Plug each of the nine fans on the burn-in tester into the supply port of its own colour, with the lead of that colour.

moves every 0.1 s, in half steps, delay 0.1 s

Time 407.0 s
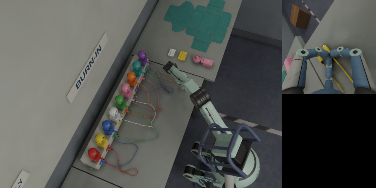C563 R575971508559580490421560513004t500491631i510505633m491505633e581898442

R500482500i493496495m507497494
R500478500t500503499i493497495m507497495
R500474500i492497495m508497495
R500472500t500504498i491496494m509496494
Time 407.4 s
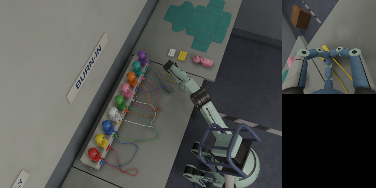C563 R575967508559580490421560513002t500493630i509504632m491504632e582897441

R500478500
R500484500
hold
hold
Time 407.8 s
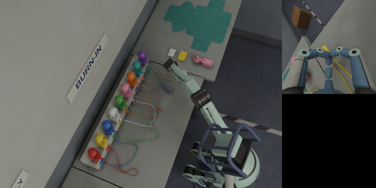C563 R575963508559580490421560513002t500493630i509504633m491504632e582896441

hold
hold
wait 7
R498464498506492501500
R495430491512484501500
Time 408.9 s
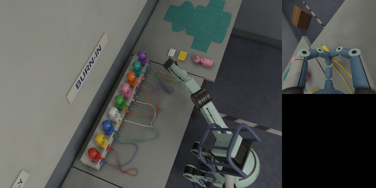C563 R575960508559580492421560512001t500494630i509504633m491504632e582894439

R490414483516476500500
R482418478514468497500
R476426475512464497500
R475440473511464495500
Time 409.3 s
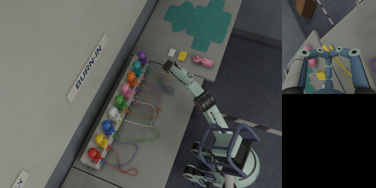C563 R571943504559579514420560501001t500494630i509504633m491504632e585880425

R475450471509464495500
R473460469507466495500
R471466469507464493500
R469470469505464492500
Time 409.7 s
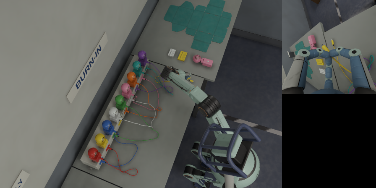C563 R564932497555575537426564481001t500494630i509504633m491504632e588872412

R469474469505464492500
R471480469505464492500
R469482467503464492500
R469484467503464492500
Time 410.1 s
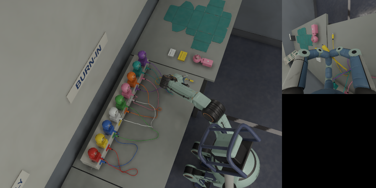C563 R557928491547570553437569464001t500494630i509504633m491504632e592866403

R469488467503464492500
R469490467503464492500
R467492467503464492500
R467494467503464490500
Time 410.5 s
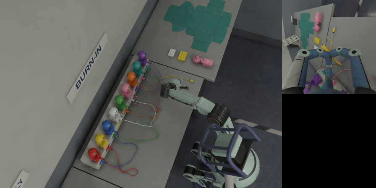C563 R551926485536567565452573452001t500494630i509504633m491504632e598862396

R467494467503464490500
R467496467503464490500t500504498i490495493m510495493
R467498467503464490500i491496493m509496493
R465500464503464492500i490495493m510495493
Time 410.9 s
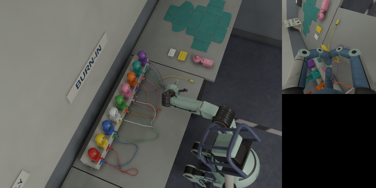C563 R542925477520562576475578443001t500494630i509504633m491504632e603860391

R463502464503464490500i491496493
R463502464503464490500i490495492
R463502466503464490500i490496493
R463504464505464490500i490495492
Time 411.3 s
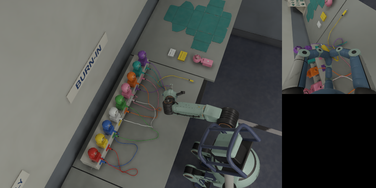C563 R534925469503559581496581441001t500494630i509504633m491504633e608858388

R461508464505464490500t500504498i490496493
R459508464505464490500
R459510464505464488500
R460510462505464488500i490495492
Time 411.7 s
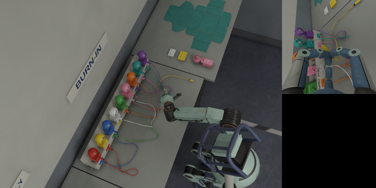C563 R526927462488556582516583446001t500494630i509504633m491504633e611858388

R458512462505464488500i490495493
R456512461505464488500i490495492
R454516461505464488500i490495493
R452516459505464488500i490495492
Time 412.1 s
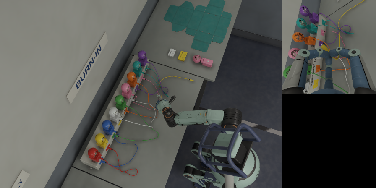C563 R516929453471554579537582456001t500494630i509504633m491504633e611858388

R452520459505464488500
R450522459507464489500
R446522458507464489500
R444524456507466489500
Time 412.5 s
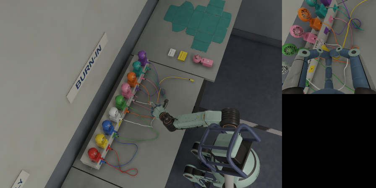C563 R503935443454554571555580475001t500494630i509504633m491504633e608858388

R440528456507466489500
R436532453507466487500
R430538453507466489500t500505498i489495492m511495492
R427544450505468490500t500506497i488494491m512494491
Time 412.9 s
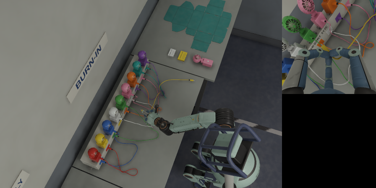C563 R488942432443555561566575495001t500494630i509504633m491504633e599861389

R420548452503476492500t500507496i487493489m513493489
R418554455499484494500i486493489m514493489
R417562465498490496500
R422562476498494498500
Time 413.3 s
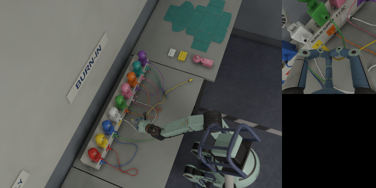C563 R473953423439558555570572502001t500494631i509504633m492504633e583868389

R436560494498498498500
R455552509500500498500
R477530512
Rt500504497i489495492m510495492
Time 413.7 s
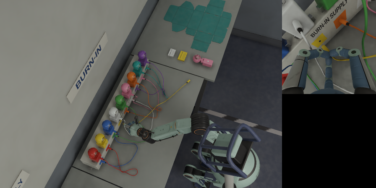C563 R462964424440559554571570502001t500494631i509504633m492504633e571876389

R500498500500500500500
hold
hold
hold
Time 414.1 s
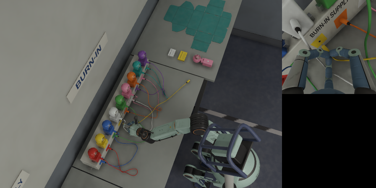C563 R462964424440559554571570502001t500494631i509504633m492504633e571876389

hold
hold
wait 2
R491496505500502498500
R483494510500504496500
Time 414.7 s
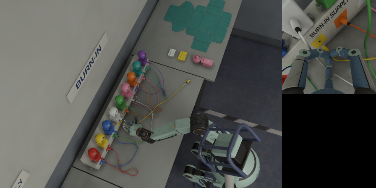C563 R462963424441559554571570502001t500494631i509504633m492504633e571876389

R483498508500504498500
R488506503
R492508501
R492506501
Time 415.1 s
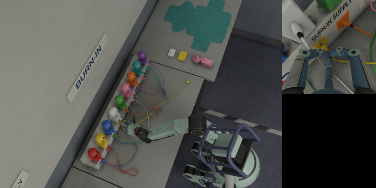C563 R459964425442560556572569501001t500494631i509504633m492504633e568879389

R492502503
R492500503
R491498505m511494492
R487498507t500506497i488494491m512494491
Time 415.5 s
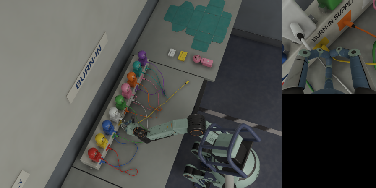C563 R458964426442560556572569501001t500494630i509504633m492504633e567879390

R485500507t500506496i486493489m513493489
R483500506t500507496m514492489
R483500508
R483500508
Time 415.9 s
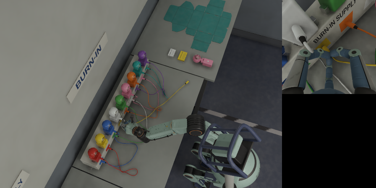C563 R456963426442560556572569501001t500496630i509506634m492506633e566880390

R485502507
hold
R494502503
R498502502
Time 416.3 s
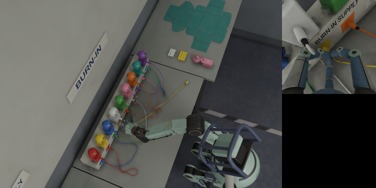C563 R455963426442560556572569500001t500496630i509506634m492506633e566881390

R502502500
R506502499
R504502500
R500502502t500504498i489494492m511494492
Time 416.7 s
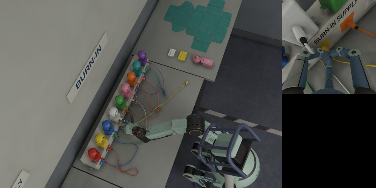C563 R456964426442560556572569501000t500495631i509504634m492505634e566880390

R498500502t500505497i488494491m512493491
Rm512493490
Rt500506496i486493489m513492489
Rt500507495i485492488m515492488
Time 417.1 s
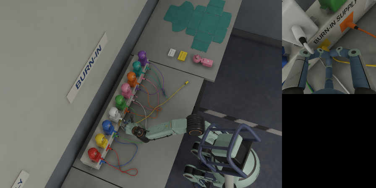C563 R456964426442560556572569501000t500495631i509504634m492505634e566880390

Rm514492488
Rt500502497i490495491m509495491
Rt500493500i500501496m499500496
Rt500486503i507505499m492504499
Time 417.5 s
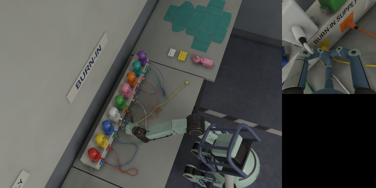C563 R456964426442560556572569501001t500494630i509504633m491504633e566880390

Rt500486504i508506500m491506500
Rt500487502i509506501m491506501
Rt500492501i504503501m496503501
Rt500495500i501501500
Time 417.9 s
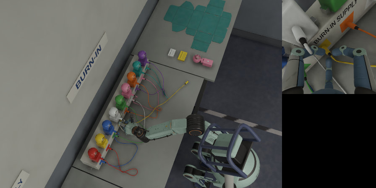C563 R456964427442560556572569501026t500478633i517510633m483510632e566880390

hold
Rt500499500
R504498496t500501500
R518490486t500503499i498499499m502499499
R537478476t500506498i495497497m506497497
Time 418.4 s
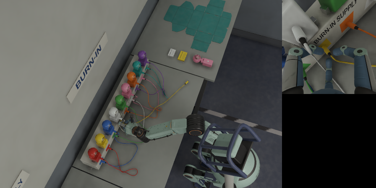C563 R457963426442560556572569501026t500477633i517510633m483510633e568879389

R561466470496502500500t500508496i492495495m509495495
R581460474492506499500t500501501i501501501m499501501
R592458481490508499500
R598458490490512501500t500497502
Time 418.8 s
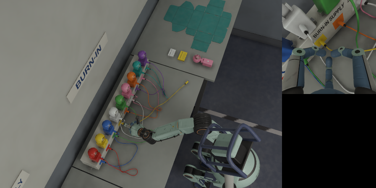C563 R471956420443561555572570497015t500483631i513507630m487507630e582868388

R598462502490516503500
R597468512490520503500
R598470522488526503500i501500500
R597472530487530505500
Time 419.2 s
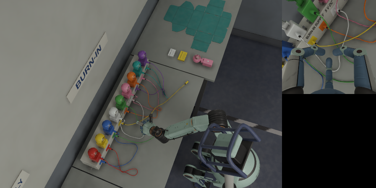C563 R492948421448564557568571483022t500480632i516510633m483510633e600860388

R592476540489532505500
R590480545489534505500
R582486549491536505500
R577488552491538505500
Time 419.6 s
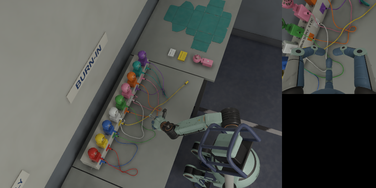C563 R514943431461567563557572460023t500480632i517510633m483510633e614857388

R571490553491538505500
R567494553493538505500
R561496554495538506500
R555496554495536506500
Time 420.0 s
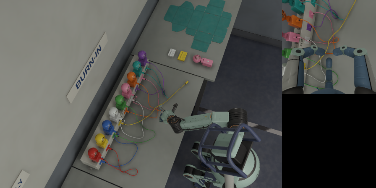C563 R529941443476569568539571442023t500480632i517510633m483510633e619856386

R551498551496536504500
R549500553496536504500
R547502555496538504500
R545504553496536504500
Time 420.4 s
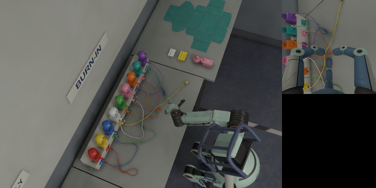C563 R540941455492571570520570431023t500480632i517510633m483510633e618856385

R543504553498536504500
R543506555498536504500
R539506556498536504500
R539510556498538504500
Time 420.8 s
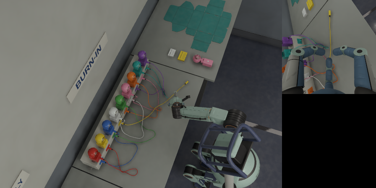C563 R549942465507573568501568427023t500480632i517510633m483510633e612857386

R537510556498536504500
R536510558500534504500
R536514560500536504500
R534518560498536504500
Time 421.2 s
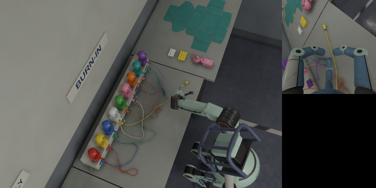C563 R558945479524575562476566429023t500480632i517510633m483510633e604860392

R532520562497536506500
R532522564499536506500
R530526565499536506500
R527532567499536506500
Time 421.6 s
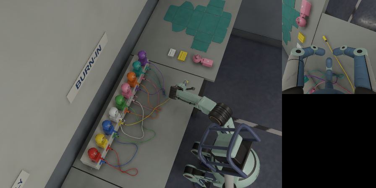C563 R565949491535577553457564436023t500480632i517510633m483510633e596864402

R523544571499536506500
R517554568497532506500
R504558555496520502500
R496556536496508498500
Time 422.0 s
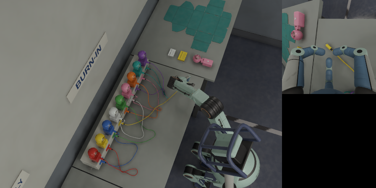C563 R569961507545580540439560448023t500480632i517510633m483510633e588874417

R494536518
hold
hold
hold
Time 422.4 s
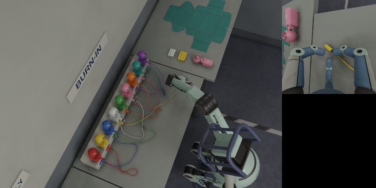C563 R569966509546580540440561448023t500480632i517510633m483510633e586877421

hold
hold
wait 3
R504510504498492500500
R509522509498486502500
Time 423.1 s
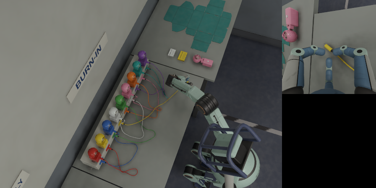C563 R569967510544580541442560445023t500480632i517510633m483510633e586877421

R509522509500488502500
R507518507t500505500i496498500m504497500
R504514504
R502512502t500505500i496498500m505497500
